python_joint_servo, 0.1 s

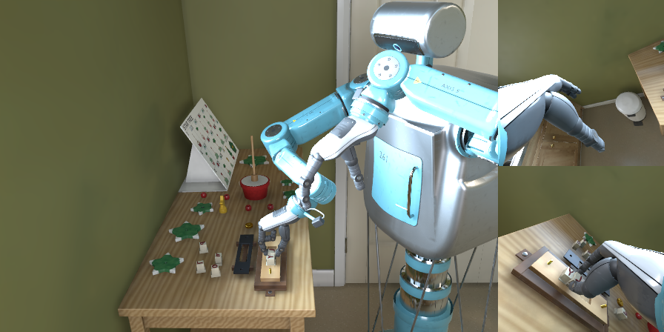R joints 73 17 -97 108 23 -105 114, 470 -65 54, 12 -6 -99, 91 -40 14, 8, tips 15 29 124, 16 59 125, 7 45 63. L joints 126 61 -88 121 83 -90 63, 463 256 374, 0 0 -100, -100 -7 0, 96, tips 15 12 123, 21 -106 124, 4 -106 125. Torso joints 300. Base. Camera 817 884 729, -28 -88 -38, -94 33 -7
right.servo_j([1.272, 0.300, -1.684, 1.881, 0.397, -1.830, 1.983])
right.gripper.move(0.008)
right.move_thumb(0.015, 0.029, 0.124)
right.move_index(0.016, 0.059, 0.125)
right.move_middle(0.007, 0.045, 0.063)
left.servo_j([2.208, 1.062, -1.543, 2.105, 1.444, -1.562, 1.105])
left.gripper.move(0.096)
left.move_thumb(0.015, 0.012, 0.123)
left.move_index(0.021, -0.106, 0.124)
left.move_middle(0.004, -0.106, 0.125)
torso.move(0.300)
base.move(0.000, 0.000, 0.000)

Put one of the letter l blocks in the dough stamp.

right.servo_j([1.269, 0.301, -1.681, 1.881, 0.401, -1.828, 1.981])
right.gripper.move(0.000)
right.move_thumb(0.016, 0.043, 0.121)
right.move_index(0.018, 0.046, 0.120)
